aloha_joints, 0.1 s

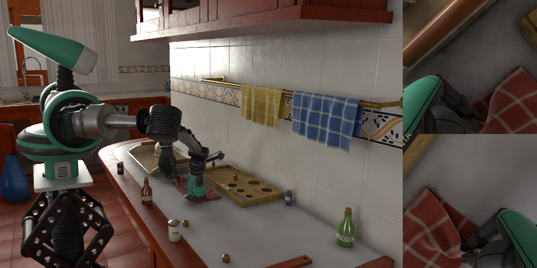R joints 100 48 -125 100 101 -50 134, 457 -144 25, 0 76 -65, 0 -65 -76, 0, tips 14 47 124, 22 52 126, 3 46 125, -12 46 122, -28 49 109. L joints 69 43 -85 98 80 -70 143, 459 66 32, -1 -77 -63, 0 -63 77, 0, tips 15 -43 124, 22 -51 126, 3 -46 125, -12 -47 122, -28 -49 109. Torso joints 333. Base. Camera -86 -1313 591, 43 87 -23, 90 -45 -1
[1.210, 0.753, -1.486, 1.705, 1.399, -1.230, 2.494, 0.00, 0.015, -0.043, 0.124, 0.022, -0.051, 0.126, 0.003, -0.046, 0.125, -0.012, -0.047, 0.122, -0.028, -0.049, 0.109, 1.745, 0.842, -2.187, 1.741, 1.757, -0.880, 2.342, 0.00, 0.014, 0.047, 0.124, 0.022, 0.052, 0.126, 0.003, 0.046, 0.125, -0.012, 0.046, 0.122, -0.028, 0.049, 0.109, 0.333, 0.000, 0.000, 0.000]

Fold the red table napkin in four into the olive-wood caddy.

[1.210, 0.752, -1.486, 1.705, 1.398, -1.230, 2.494, 0.00, 0.017, -0.058, 0.116, 0.020, -0.045, 0.122, 0.004, -0.049, 0.123, -0.013, -0.054, 0.122, -0.029, -0.058, 0.110, 1.745, 0.841, -2.188, 1.741, 1.757, -0.880, 2.343, 0.00, 0.017, 0.059, 0.116, 0.020, 0.044, 0.122, 0.004, 0.048, 0.123, -0.013, 0.056, 0.123, -0.028, 0.056, 0.110, 0.333, 0.000, 0.000, 0.000]
